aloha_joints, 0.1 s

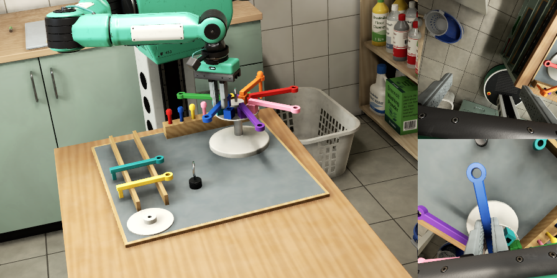R joints 103 32 -98 95 -80 87 -66, 608 -129 1038, 1 0 -100, -79 -61 -1, 13. L joints 131 52 -108 91 -65 104 -142, 568 348 1238, 0 0 -100, 0 -100 0, 110. Torso joints 625. Base. Camera 2109 -820 1794, -81 35 -46, 44 89 -9
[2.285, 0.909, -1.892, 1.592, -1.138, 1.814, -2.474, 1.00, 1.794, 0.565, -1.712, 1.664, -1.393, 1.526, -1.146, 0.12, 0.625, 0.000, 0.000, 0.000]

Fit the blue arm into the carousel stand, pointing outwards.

[2.285, 0.909, -1.892, 1.592, -1.138, 1.814, -2.474, 1.00, 1.799, 0.558, -1.724, 1.675, -1.419, 1.527, -1.130, 0.00, 0.625, 0.000, 0.000, 0.000]
